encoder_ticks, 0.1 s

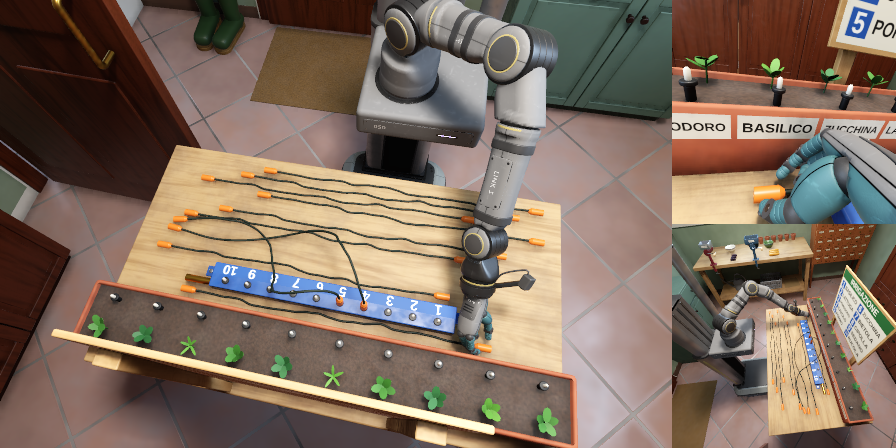R joints -50 62 -33 88 -4 -7 92, 615 236 25, 30 49 -82, 85 -53 0, 14, tips 12 20 104, 13 58 105, 5 37 62. Torso joints 581. Base. Camera 795 17 892, -40 -12 -91, -20 98 -4
1479,2752,1673,3049,2002,1964,3098,14,12,20,104,13,58,105,5,37,62,581,0,0,2048

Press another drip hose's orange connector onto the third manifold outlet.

1531,2759,1724,3036,1951,1920,3073,15,12,20,104,13,58,105,5,37,62,581,0,0,2048
